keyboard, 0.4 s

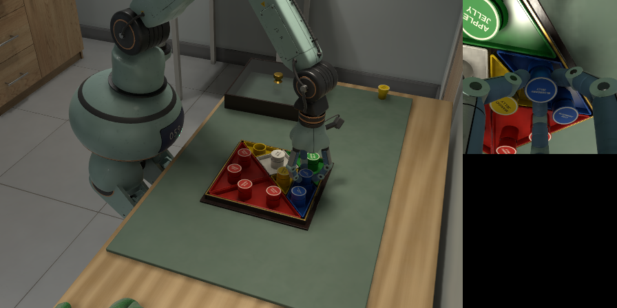R 181 792 997, 0 100 -1, 8 -1 -100, 28, tips 0 -21 146, 19 12 146, -19 11 147. Base. Camera 857, 0 59 81, 100 0 0

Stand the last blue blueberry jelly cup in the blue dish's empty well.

> f8 x15
